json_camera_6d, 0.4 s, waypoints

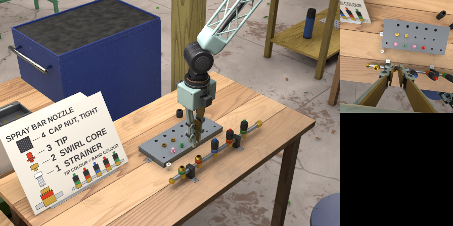R 92 90 1805, -1 82 58, 73 -39 56, 16. Base. Camera 1248, 0 -82 -57
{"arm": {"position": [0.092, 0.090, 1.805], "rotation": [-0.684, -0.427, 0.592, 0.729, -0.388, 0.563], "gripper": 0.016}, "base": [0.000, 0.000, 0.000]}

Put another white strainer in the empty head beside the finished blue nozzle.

{"arm": {"position": [0.109, 0.116, 1.792], "rotation": [-0.688, -0.413, 0.597, 0.726, -0.388, 0.568], "gripper": 0.012}, "base": [0.000, 0.000, 0.000]}
